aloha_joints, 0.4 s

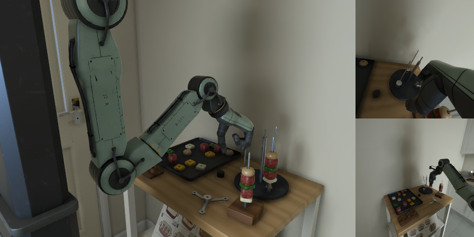R joints 10 -5 133 -8 -90 25, 506 -78 175, 9 13 -99, 82 -57 1, 28, tips 20 23 148, 20 89 150, 8 52 89, -13 48 79. Torso joints 791. Base. Camera -253 -614 584, 65 69 -32, 73 -69 -1
[0.178, -0.081, 2.318, -0.135, -1.579, 0.429, 0.25, 0.020, 0.023, 0.148, 0.020, 0.089, 0.150, 0.008, 0.052, 0.089, -0.013, 0.048, 0.079, 0.791, 0.000, 0.000, 0.000]

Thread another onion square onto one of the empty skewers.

[-0.079, -0.037, 2.216, -0.209, -1.546, 0.519, 0.25, 0.020, 0.023, 0.149, 0.020, 0.089, 0.150, 0.007, 0.053, 0.088, -0.013, 0.049, 0.079, 0.791, 0.000, 0.000, 0.000]
